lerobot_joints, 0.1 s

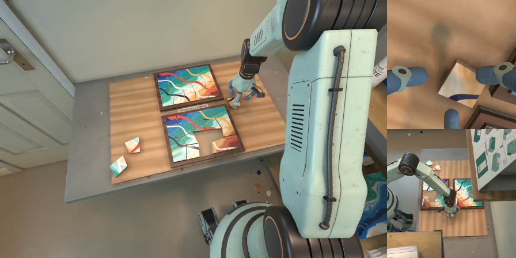R joints 13 36 98 3 38 -97, 489 -121 40, 0 0 -100, 15 99 0, 58, tips 0 -37 139, 32 19 139, -32 19 139. Torso joints 274. Base. Camera 37 195 685, 47 -11 -87, -23 -97 0
{"j1.pos": 13.2, "j2.pos": 36.3, "j3.pos": 98.2, "j4.pos": 2.7, "j5.pos": 37.7, "j6.pos": -96.9, "grip.pos": 41, "thumb_x.pos": 0.0, "thumb_y.pos": -36.9, "thumb_z.pos": 138.7, "index_x.pos": 32.3, "index_y.pos": 18.6, "index_z.pos": 139.0, "middle_x.pos": -32.4, "middle_y.pos": 18.8, "middle_z.pos": 138.8, "t1.pos": 273.5, "forward.pos": 0.0, "left.pos": 0.0, "turn_left.pos": 0.0}

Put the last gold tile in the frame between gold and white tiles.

{"j1.pos": 13.2, "j2.pos": 37.3, "j3.pos": 98.3, "j4.pos": 2.8, "j5.pos": 36.6, "j6.pos": -96.9, "grip.pos": 41, "thumb_x.pos": 0.0, "thumb_y.pos": -37.0, "thumb_z.pos": 138.7, "index_x.pos": 32.1, "index_y.pos": 19.0, "index_z.pos": 139.3, "middle_x.pos": -32.3, "middle_y.pos": 18.6, "middle_z.pos": 139.2, "t1.pos": 273.5, "forward.pos": 0.2, "left.pos": 0.2, "turn_left.pos": 0.0}
